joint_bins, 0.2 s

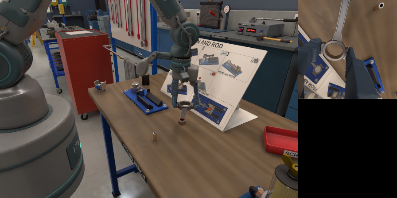R joints -5 34 110 3 39 -63, 531 51 80, -6 2 -100, -91 41 6, 61. Torso joints 209. Camera 336 -566 417, 13 89 -44, 99 -16 -3

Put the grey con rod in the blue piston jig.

110 120 139 127 124 125 142 128
